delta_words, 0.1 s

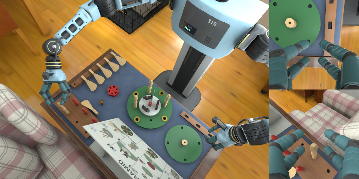R -312 711 288, 3 57 -82, -100 0 -4, 36, tips 19 -26 132, 19 26 131, -19 27 131, -19 -27 131. L 350 771 151, -21 97 12, 68 5 74, 17, tips 19 17 131, 19 -17 131, -19 -16 131, -19 16 131. Base. Camera 884, 2 90 44, 100 -3 0

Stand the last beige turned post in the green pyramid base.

R right 1 down 16 near 8 close 11t500506500i500494500m500496500r500506500 L right 0 close 1i500500500m500500500r500500500 B500500500
